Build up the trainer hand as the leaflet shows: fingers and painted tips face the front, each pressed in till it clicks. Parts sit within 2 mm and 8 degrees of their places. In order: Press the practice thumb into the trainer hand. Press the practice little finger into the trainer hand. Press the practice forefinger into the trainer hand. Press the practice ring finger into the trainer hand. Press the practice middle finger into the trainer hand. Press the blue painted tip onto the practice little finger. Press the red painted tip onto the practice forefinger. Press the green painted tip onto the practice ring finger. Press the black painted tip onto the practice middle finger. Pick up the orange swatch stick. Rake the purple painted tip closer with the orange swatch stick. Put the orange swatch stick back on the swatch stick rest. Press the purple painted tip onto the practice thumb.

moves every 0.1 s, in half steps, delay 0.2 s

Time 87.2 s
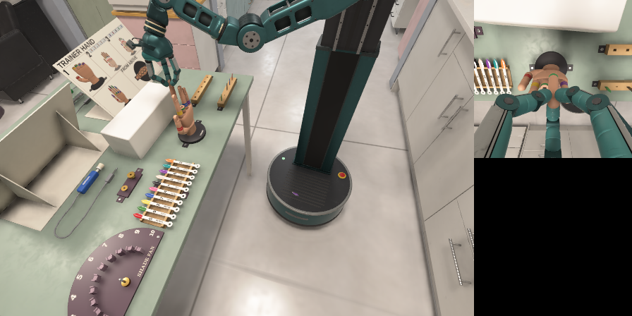C552 R437614420502600499572499569007t500489652i510506652m489506652e506587437

R518498491
hold
R502500500
hold
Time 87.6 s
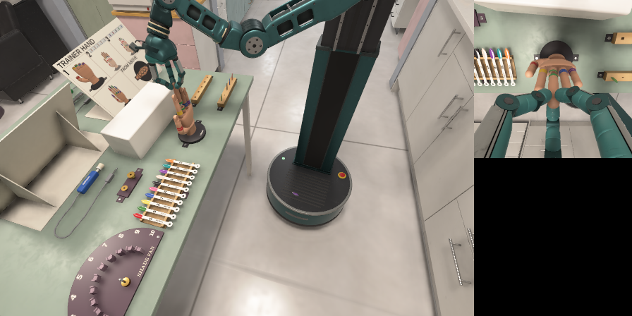C552 R441613417504600499572498569007t500489652i510506652m489506652e507589435

hold
R500502500498500498500
R498506500496500496500
R498510500
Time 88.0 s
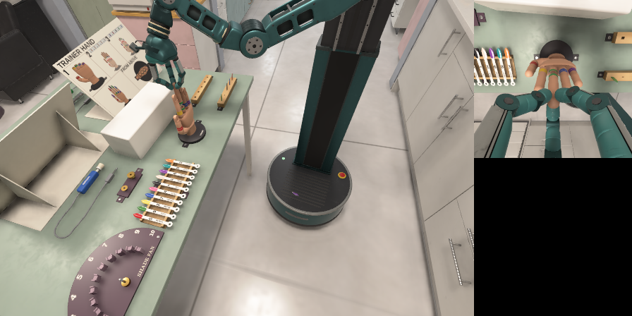C552 R441613417504600498572498569007t500489652i510506652m489506652e507589435

R500514500
R502516500i482491488
R500514500i482491488m521487485
R500514500i482491488m521487485
